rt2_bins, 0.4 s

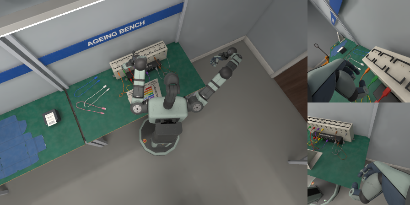R 448 -431 1150, -57 43 -70, 82 18 -55, 10, tips 15 24 91, 14 56 92, 5 36 62, -8 34 55. L 518 315 1037, 22 8 -97, 33 -95 -1, 10, tips 14 -23 90, 14 -56 92, 5 -36 62, -8 -34 55. Base. Camera -293 136 2523, 30 -4 -95, -5 -100 2

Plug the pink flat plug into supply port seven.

0 127 130 129 128 128 128 225 128 128 128 128 128 128 128 128 128 128 128 128 127 130 128 128 128 128 224 128 128 128 128 128 128 128 128 128 128 128 128 128 129 128
